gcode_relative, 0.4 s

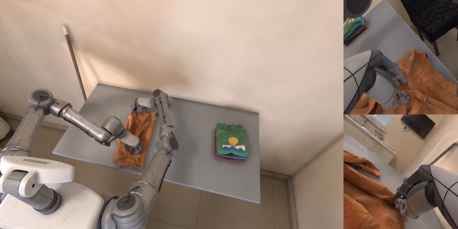R 755 7 26, -2 48 -88, -3 88 48, 0, tips 19 51 131, 25 63 135, 7 59 134, -11 57 131. L 469 -65 29, 0 16 -99, -4 99 16, 18, tips 16 -33 134, 25 -68 135, 7 -68 135, -11 -68 131. Base. Camera -42 -404 1104, 60 13 -79, 22 -97 1

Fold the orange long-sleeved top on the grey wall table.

T1 G91 G1 X0.1 Y0.3 Z-0.1
T2 G91 G1 X0.5 Y-2.7 Z1.8 A-8.3 B-0.4 C0.0 S25.0
T2 M100 (thumb) -0.5 3.1 0.1
T2 M100 (index) -0.2 -4.1 -0.1
T2 M100 (middle) 0.0 -4.1 0.0
T2 M100 (ring) 0.0 -3.4 0.0
